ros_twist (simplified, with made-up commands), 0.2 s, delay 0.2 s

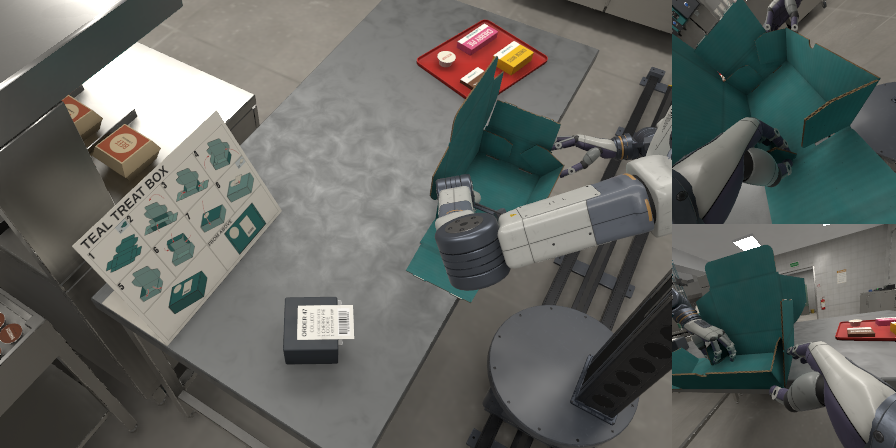R 265 -164 881, 36 74 -56, 92 -18 34, 66, tips 21 36 125, 22 115 120, 4 119 124, -13 117 118, -28 105 102. L 409 111 862, 1 10 -99, -2 99 10, 23, tips 15 -44 122, 21 -57 121, 3 -107 124, -12 -102 122, -28 -82 109. Base. Camera 229 964 2010, 31 -50 -81, -85 -53 0

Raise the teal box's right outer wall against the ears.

right_twist: {linear: {x: 0.077, y: 0.018, z: 0.041}, angular: {x: 0.17, y: 0.09, z: -0.04}}
right_gripper: {position: 0.068}
right_thumb: {thumb_x: 0.000, thumb_y: 0.000, thumb_z: 0.000}
right_index: {index_x: -0.014, index_y: 0.012, index_z: -0.006}
right_middle: {middle_x: 0.000, middle_y: 0.000, middle_z: 0.000}
right_ring: {ring_x: 0.000, ring_y: 0.000, ring_z: 0.000}
right_little: {little_x: 0.000, little_y: 0.000, little_z: 0.000}
left_twist: {linear: {x: 0.000, y: 0.000, z: 0.000}, angular: {x: 0.00, y: 0.00, z: 0.00}}
left_gripper: {position: 0.008}
left_thumb: {thumb_x: 0.000, thumb_y: 0.000, thumb_z: 0.000}
left_index: {index_x: 0.000, index_y: 0.000, index_z: 0.000}
left_middle: {middle_x: 0.000, middle_y: 0.000, middle_z: 0.000}
left_ring: {ring_x: 0.000, ring_y: 0.000, ring_z: 0.000}
left_little: {little_x: 0.000, little_y: 0.000, little_z: 0.000}
cmd_vel: {linear: {x: 0.000, y: 0.000}, angular: {z: 0.00}}
